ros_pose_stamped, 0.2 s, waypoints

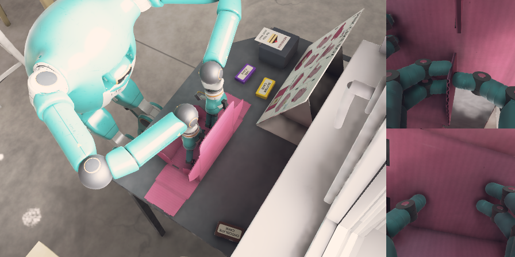R 502 -88 18, 2 1 -100, -27 96 0, 67, tips 0 -39 144, 12 49 145, -12 40 145. L 530 35 33, 20 -17 -96, 7 98 -16, 0, tips 0 10 126, 12 -6 132, -12 -5 130. Base. Camera 916 -529 1185, -35 38 -86, 84 53 -11
right_pose: {position: {x: 0.5022, y: -0.0878, z: 0.0181}, orientation: {x: -0.134, y: 0.991, z: 0.004, w: 0.011}}
right_gripper: {position: 0.0672}
right_thumb: {thumb_x: 0.0000, thumb_y: -0.0395, thumb_z: 0.1444}
right_index: {index_x: 0.0115, index_y: 0.0495, index_z: 0.1452}
right_middle: {middle_x: -0.0115, middle_y: 0.0401, middle_z: 0.1455}
left_pose: {position: {x: 0.5303, y: 0.0347, z: 0.0330}, orientation: {x: 0.029, y: 0.991, z: -0.085, w: 0.102}}
left_gripper: {position: 0.0000}
left_thumb: {thumb_x: 0.0000, thumb_y: 0.0100, thumb_z: 0.1263}
left_index: {index_x: 0.0115, index_y: -0.0061, index_z: 0.1315}
left_middle: {middle_x: -0.0115, middle_y: -0.0053, middle_z: 0.1298}
base: {forward: 0.0000, left: 0.0000, turn_left: 0.000}

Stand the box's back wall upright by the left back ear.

right_pose: {position: {x: 0.5000, y: -0.0918, z: 0.0017}, orientation: {x: -0.130, y: 0.991, z: 0.001, w: 0.004}}
right_gripper: {position: 0.0745}
right_thumb: {thumb_x: 0.0000, thumb_y: -0.0457, thumb_z: 0.1448}
right_index: {index_x: 0.0115, index_y: 0.0480, index_z: 0.1463}
right_middle: {middle_x: -0.0115, middle_y: 0.0436, middle_z: 0.1462}
left_pose: {position: {x: 0.5322, y: 0.0340, z: 0.0240}, orientation: {x: 0.030, y: 0.991, z: -0.085, w: 0.095}}
left_gripper: {position: 0.0001}
left_thumb: {thumb_x: 0.0000, thumb_y: -0.0001, thumb_z: 0.1226}
left_index: {index_x: 0.0115, index_y: 0.0057, index_z: 0.1232}
left_middle: {middle_x: -0.0115, middle_y: 0.0051, middle_z: 0.1250}
base: {forward: 0.0001, left: -0.0001, turn_left: 0.000}
